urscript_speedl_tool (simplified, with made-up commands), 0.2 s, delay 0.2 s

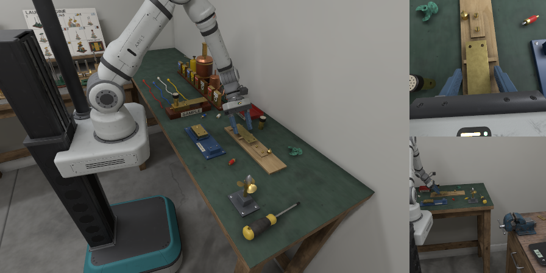R 173 512 722, 28 79 -54, -89 1 -46, 60. Camera 1426, 2 61 79, 100 -3 0

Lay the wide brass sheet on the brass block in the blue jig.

speedl(in_tool([0.000, -0.001, 0.002, 0.00, 0.00, 0.00]), a=5)
rq_move(115)
